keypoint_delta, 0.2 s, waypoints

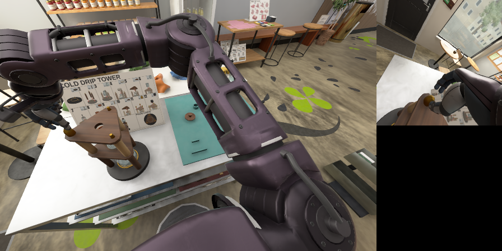R -349 268 212, 0 100 1, -98 0 21, 26, tips 13 20 104, 21 59 105, 6 59 105, -8 34 54, -18 32 49. Base. Head -28 52. Camera 1396, 0 78 62, 100 0 0

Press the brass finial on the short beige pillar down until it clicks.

R488496502495500502504500500t500500500i500499500r500500501l500500500 B500500500
